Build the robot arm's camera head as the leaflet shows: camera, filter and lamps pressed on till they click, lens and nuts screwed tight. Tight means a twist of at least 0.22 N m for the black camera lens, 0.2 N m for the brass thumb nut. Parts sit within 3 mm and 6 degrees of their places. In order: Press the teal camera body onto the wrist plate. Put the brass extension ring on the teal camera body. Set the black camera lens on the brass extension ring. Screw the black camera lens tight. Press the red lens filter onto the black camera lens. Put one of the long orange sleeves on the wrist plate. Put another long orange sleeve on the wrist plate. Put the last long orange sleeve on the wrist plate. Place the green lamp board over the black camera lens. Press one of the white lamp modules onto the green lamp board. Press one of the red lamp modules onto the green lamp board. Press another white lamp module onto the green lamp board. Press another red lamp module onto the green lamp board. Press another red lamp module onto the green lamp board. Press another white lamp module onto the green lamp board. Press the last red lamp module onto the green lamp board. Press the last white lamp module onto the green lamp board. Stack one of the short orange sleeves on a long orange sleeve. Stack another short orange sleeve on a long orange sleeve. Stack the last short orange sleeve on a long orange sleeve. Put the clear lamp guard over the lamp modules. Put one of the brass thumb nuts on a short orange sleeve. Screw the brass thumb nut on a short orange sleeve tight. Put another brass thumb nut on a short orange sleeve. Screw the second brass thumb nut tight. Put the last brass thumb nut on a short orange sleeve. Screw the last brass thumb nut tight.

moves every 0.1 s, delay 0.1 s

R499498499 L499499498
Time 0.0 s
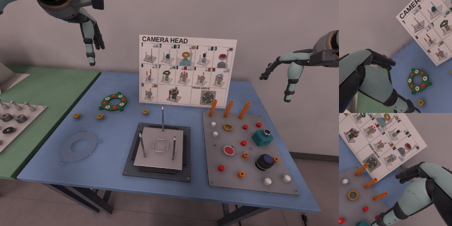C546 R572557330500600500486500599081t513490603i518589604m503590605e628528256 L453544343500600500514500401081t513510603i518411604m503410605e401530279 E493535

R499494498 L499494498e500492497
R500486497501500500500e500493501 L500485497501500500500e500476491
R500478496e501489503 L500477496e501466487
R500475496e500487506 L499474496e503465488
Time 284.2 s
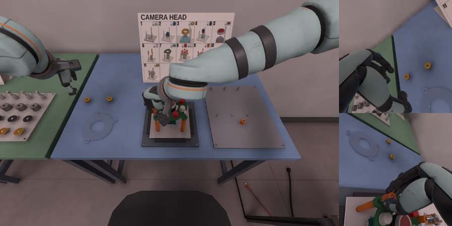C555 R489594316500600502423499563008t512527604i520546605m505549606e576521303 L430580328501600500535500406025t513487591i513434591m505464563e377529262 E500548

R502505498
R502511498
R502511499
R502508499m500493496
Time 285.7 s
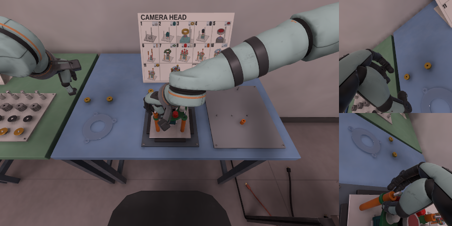C555 R489599316500600502423499563023t512522604i520556605m505558605e575524304 L430580328501600500535500406025t513487591i513434591m505464563e377529262 E500548

Rm500499500
hold
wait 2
R501486499
R502472499
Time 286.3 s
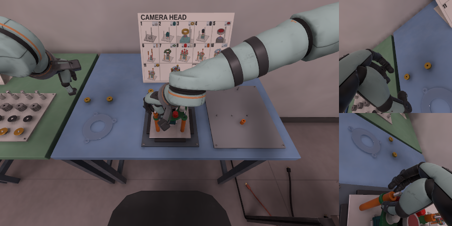C555 R489598316500600502423499563023t513521604i520557605m505557605e575524304 L430580328501600500535500406025t513487591i513434591m505464563e377529262 E500548

R506461499
R510458499500502500500t500497500i500503500m500504500
R514470499500509500500
R517486500500516500500i500503500m500503500
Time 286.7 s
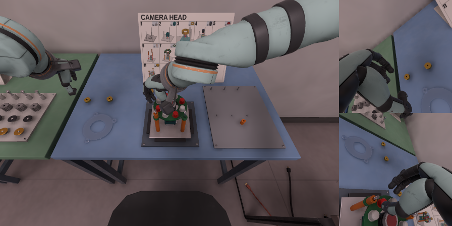C555 R492582316500600503425498566026t513520604i520559605m505559605e580514299 L430580328501600500535500406025t513487591i513434591m505464563e377529262 E500548

R520497501500518500500
R523501502500519500500
R525503501499519500500
R526504500499519500500
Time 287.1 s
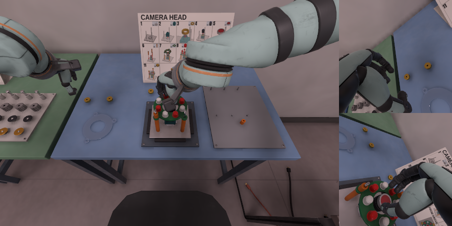C555 R501582317500600502446498584029t513519604i520561605m505561605e583511296 L430580328501600500535500406025t513487591i513434591m505464563e377529262 E500548

R526504501500518499500
R525504501500518499500
R525504501500519500500
R525504501500519500500
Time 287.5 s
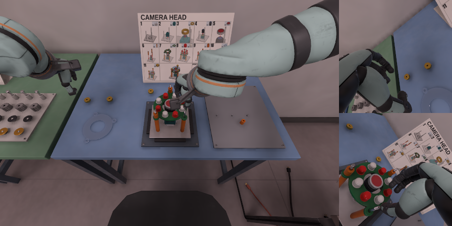C555 R512584318500600501472499596029t513519604i520561605m505561605e587510294 L430580328501600500535500406025t513487591i513434591m505464563e376529262 E500548

R525503501500519499500
R525504501500518499500
R525505501500518500500
R525505501499519500500
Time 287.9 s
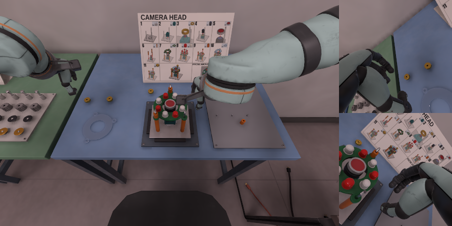C555 R523586319500600501500499600029t513519604i520561605m505561605e590510292 L430580328501600500535500406025t513487591i513434591m505464563e376529262 E500548

R524506501499519500500
R523507501500519500500
R523508501500518499500
R523508502500518499500
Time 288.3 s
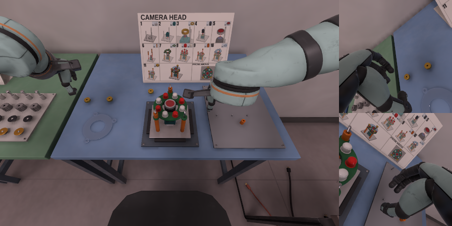C555 R533590320500600500529500596029t513519604i520561605m505561605e593511291 L430580328501600500535500406025t513487591i513434591m505464563e376529262 E500548

R523509502500519499500
R522510502500519500500
R521511502500518500500
R521512502500518499500
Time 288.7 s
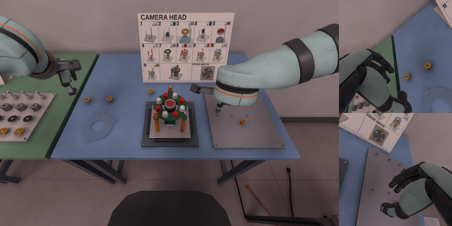C555 R543594321500600500555501584029t513519604i520561605m505561605e594514292 L430580328501600500535500406025t513487591i513434591m505464563e376529262 E500548

R521513502500519499500
R520513502501519500500
R520513502501518500500
R520513502500518500500
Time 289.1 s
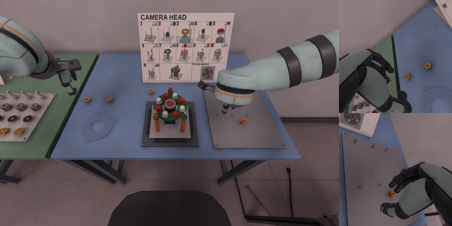C555 R552601323500600500576500565029t513519604i520561605m505561605e596518293 L430580328501600500535500406025t513487591i513434591m505464563e376529262 E500548

R521514502500519500500
R521514503500519499500
R520514503500518499500
R519514502500518500500
